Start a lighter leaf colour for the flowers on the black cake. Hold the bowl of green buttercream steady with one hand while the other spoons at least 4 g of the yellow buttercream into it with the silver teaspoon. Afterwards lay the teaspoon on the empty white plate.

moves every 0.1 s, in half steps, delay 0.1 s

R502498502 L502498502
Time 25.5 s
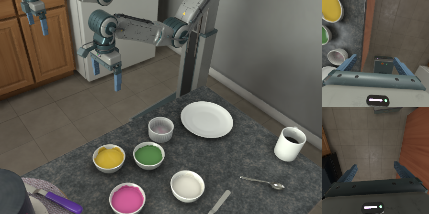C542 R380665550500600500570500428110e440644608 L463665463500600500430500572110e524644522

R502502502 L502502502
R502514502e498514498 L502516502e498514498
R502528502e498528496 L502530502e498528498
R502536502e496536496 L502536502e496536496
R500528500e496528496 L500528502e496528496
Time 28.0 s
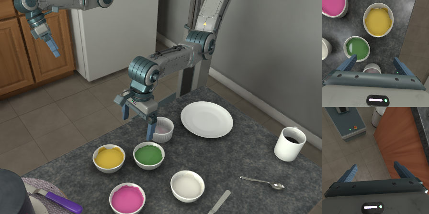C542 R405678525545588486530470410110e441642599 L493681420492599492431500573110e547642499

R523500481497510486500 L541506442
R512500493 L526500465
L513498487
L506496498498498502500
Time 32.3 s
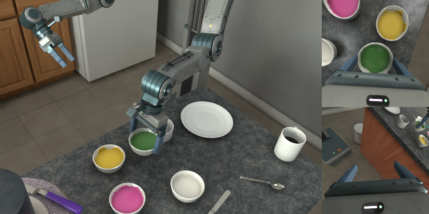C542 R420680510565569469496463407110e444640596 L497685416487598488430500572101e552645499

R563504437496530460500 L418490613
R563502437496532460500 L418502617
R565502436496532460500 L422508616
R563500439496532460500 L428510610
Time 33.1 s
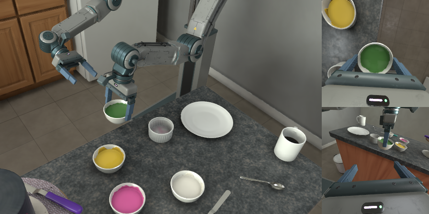C542 R441682487574535442450472418110e452642592 L473686449487598488431500572101e539658519

R563498439496532462500
R565498440496532460500
R563498443496532460500
R559496447496530464500
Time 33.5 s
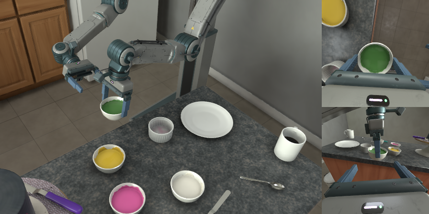C542 R451683477568518429431484430110e459646590 L470686453487599488431500572101e537659522

R552498455496526468500
R540496466497520476500
R529496478499514482500
hold
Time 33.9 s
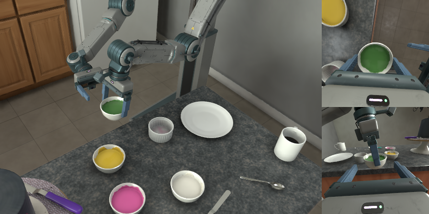C542 R459683468559505419419497441110e466647588 L470686453487599488431500572101e537659522

R508496500
hold
hold
hold
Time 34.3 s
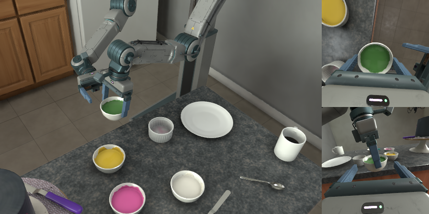C542 R461683466556502417417500444110e468647587 L470686453487599488431500572101e537659522

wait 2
R502492508
R504492508
R504492508
hold
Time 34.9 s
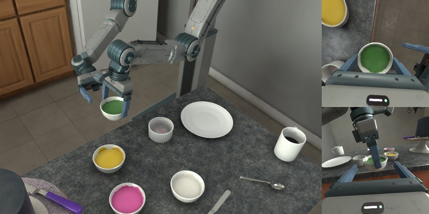C542 R462683466556502417417500444110e468648588 L470686453487599488431500572101e537659522

hold
hold
L497496510
L491496517
L484496531
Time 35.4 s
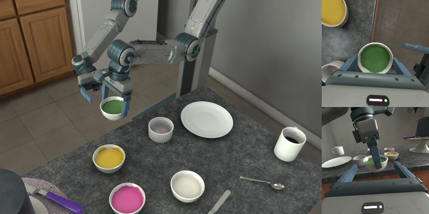C542 R462683466556502417417500444110e469648588 L470686453487599488431500572101e537659522

L474494543
L467494556
L461494562
L465494558
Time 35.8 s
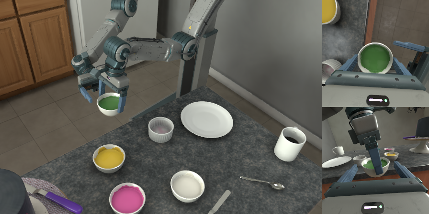C542 R462683466556502417417500444110e469648588 L465686460487599488431500572101e534661526

L471494548
L480496533
R502494506 L489496521
hold
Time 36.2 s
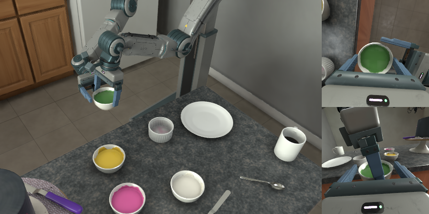C542 R462683466556502417417500444110e469648588 L461686467488599488431500572101e530662532

hold
hold
R502496506498500500482
hold
hold
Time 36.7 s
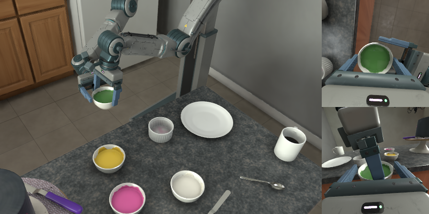C542 R462683466556502417417500444110e469648588 L460687467487599488431500572101e529662533

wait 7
L502494502
hold
hold
L502496502500498500510
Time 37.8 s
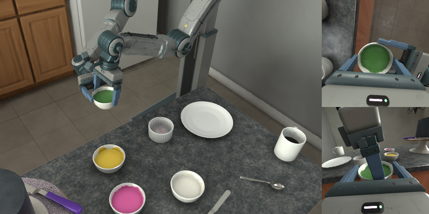C542 R462683466556502417417500444101e468648588 L460687467487599488431500572101e529662533

hold
hold
hold
hold
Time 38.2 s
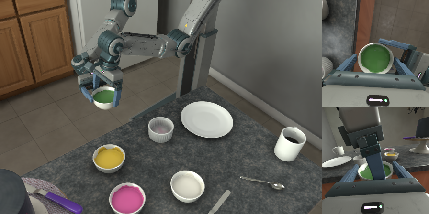C542 R462683466556502417417500444101e468648588 L460686467487599488430500572110e529662533

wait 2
R502492504
L502488504
L502474504
L504454502498502500500
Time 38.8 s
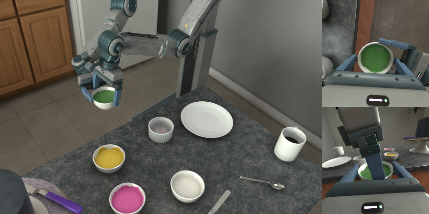C542 R462683466556502417417500444101e468648588 L460686467487599488430500572110e529662533

L506438500
L520436491500506498500
L539448478500510496500
L566470460500518494500
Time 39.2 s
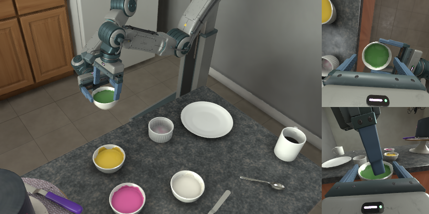C542 R462683466556502417417500444101e468648588 L463676466488599488432500574110e529660529

L589492443500524492500
L608508432499528490500
L618516425499530488500
L622518425499530488460
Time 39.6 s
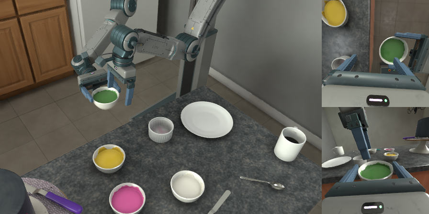C542 R462683466556502417417500444101e468648588 L476676457491599489442503581110e537660523

L622518425501530486460
L622518427501530486460
L622518429503530484500
L624518429503530484460
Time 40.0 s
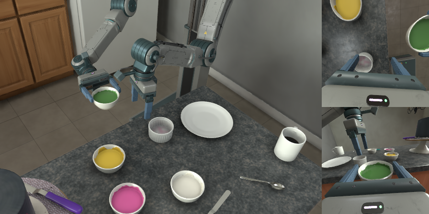C542 R462683466556502417417500444101e468648588 L496680444497600491457506590085e552660513

L624516429503528482460
L626514429503528482500
L626512431505528482500
L626512431505528482500
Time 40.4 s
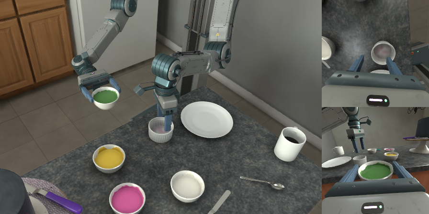C542 R462683466556502417417500444101e468648588 L517683432505600494474507596056e565657506

L626512431505528482500
L626512431503526482500
L626512431503526482500
L626512431503526482500
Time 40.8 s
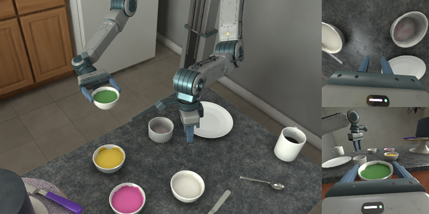C542 R462683466556502417417500444101e468648588 L538686420514599495490506599034e575652500

L627512433503528482500
L629512433503528482500
L629512435503528482500
L629510435501528482500
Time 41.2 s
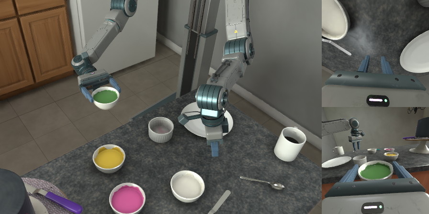C542 R462683466556502417417500444101e468648588 L558689409524597495506504600034e582646495

L629510437501528482500
L623510441501526484500
L613508446499524484500
L590506459499520488500
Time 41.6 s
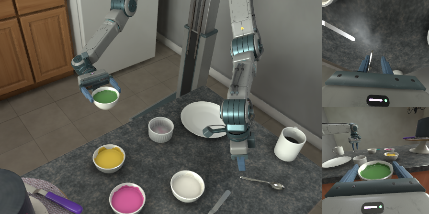C542 R462683466556502417417500444101e468648588 L579692398532595492521501598034e587640491

L565502472497514490500
L537498486498510494500
L518496495
hold
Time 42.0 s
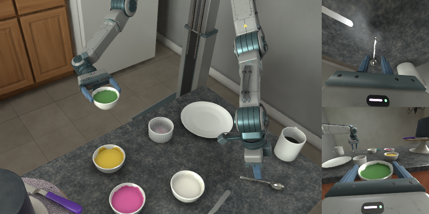C542 R462683466556502417417500444101e468648588 L590693393536593489530500595034e588636488

L502494504500500500500
hold
hold
L500500504500500500492
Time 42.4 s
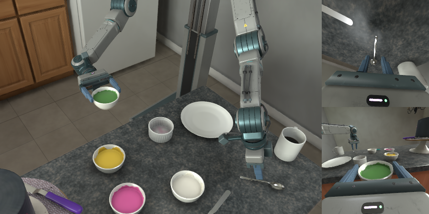C542 R462683466556502417417500444101e468648588 L590693393536593489530500595034e588635488

L500506504
L498520504
L496530504500502500500
L496536502
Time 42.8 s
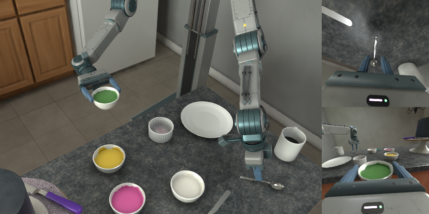C542 R462683466556502417417500444101e468648588 L590695392536593489530500595026e587635488

L498536504
L498528504
L500518506
L500508506
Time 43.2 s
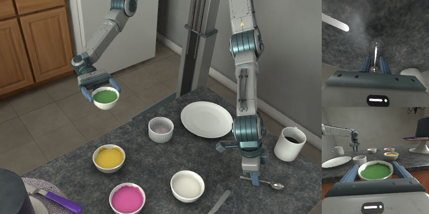C542 R462683466556502417417500444101e468648588 L589702392536593489531499595026e584634487

hold
hold
L500494506498500500474
hold
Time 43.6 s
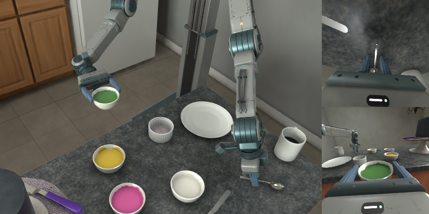C542 R462683466556502417417500444101e468648588 L589703392536593489531499595026e583633487

hold
hold
hold
hold
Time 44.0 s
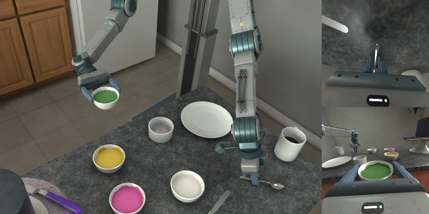C542 R462683466556502417417500444101e468648588 L589703392536593488531500595007e583634487

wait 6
L501494510
hold
hold
hold
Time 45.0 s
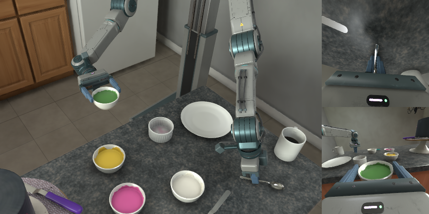C542 R462683466556502417417500444101e468648588 L589703392536593488531500595006e584635488

hold
L500488506
L500480506
L494468506498496502500
L486460505496492502500
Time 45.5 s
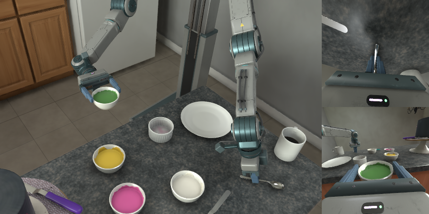C542 R462683466556502417417500444101e468648588 L589702392536593489531500595006e585635488

L470458506492482506500
L456460504490474509500
L442466505487466511500
L434470504485460513500
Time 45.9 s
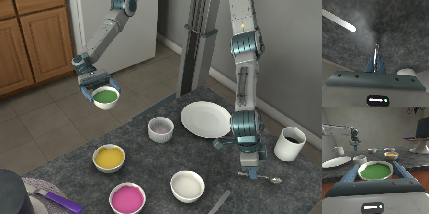C542 R462683466556502417417500444101e468648588 L585696392534593488523504597006e585636488

L428472504483458515500
L428472502481456515500
L430474504481456515500
L432474502481456515500
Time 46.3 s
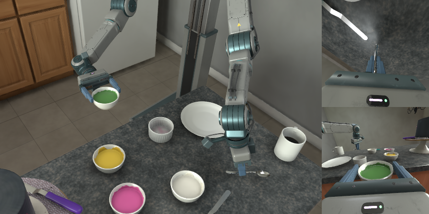C542 R462683466556502417417500444101e468648588 L573692392529595487496515599006e579635488

L432474502483456517500
L434474502483456517500
L438474501483456515500
L438474501483456515500
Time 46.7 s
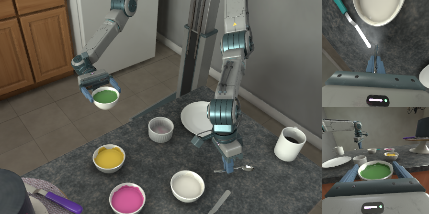C542 R462683466556502417417500444101e468648588 L562688391524596484470523592006e574635488

L440472499481456515500
L440472499481456515500
L442474501483456515500
L444476501483456515500
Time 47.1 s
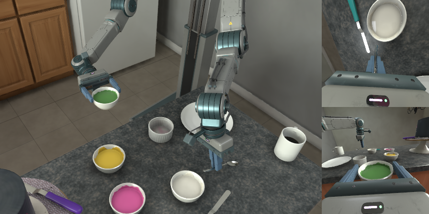C542 R462683466556502417417500444101e468648588 L551685390521596479446529579006e569634488

L446474501483456515500
L446474501483456515500
L446474501483456515500
L448476501483456515500
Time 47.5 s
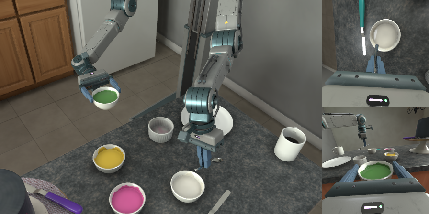C542 R462683466556502417417500444101e468648588 L542682390519595475426530560006e565634488

L448476503483456517500
L450478503483456517500
L452478503483456517500
L452480505483456515500
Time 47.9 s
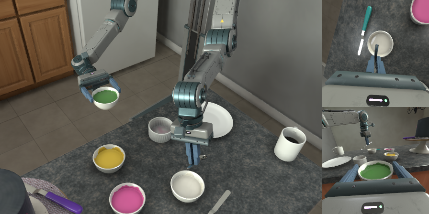C542 R462683466556502417417500444101e468648588 L535679389517594471412528539006e561633489

L452480505483454515500
L452480507483454515500
L452480507483456517500
L452480509483456517500
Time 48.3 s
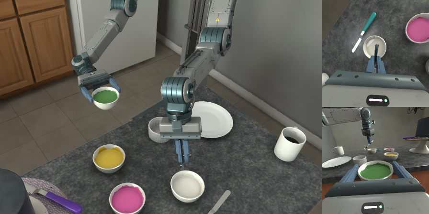C542 R462683466556502417417500444101e468648588 L527676389517593467403523513006e556633490

L454482508483456517500
L453486511483456517500
L455488510483456517500
L453488513483456517500
